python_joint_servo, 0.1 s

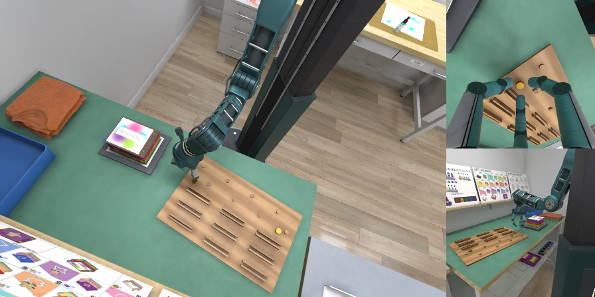R joints -49 13 91 -30 -90 -114, 369 272 77, -10 7 -99, -93 35 12, 32, tips 0 -25 152, 21 12 153, -21 12 152. Torso joints 836. Base. Camera 450 560 863, -25 -39 -89, -96 25 15
arm.servo_j([-0.852, 0.225, 1.589, -0.532, -1.564, -1.982])
arm.gripper.move(0.032)
arm.move_thumb(0.000, -0.025, 0.152)
arm.move_index(0.021, 0.012, 0.153)
arm.move_middle(-0.021, 0.012, 0.152)
torso.move(0.836)
base.move(0.000, 0.000, 0.000)

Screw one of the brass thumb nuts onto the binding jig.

arm.servo_j([-0.938, 0.246, 1.492, -0.610, -1.497, -1.933])
arm.move_middle(-0.021, 0.013, 0.152)
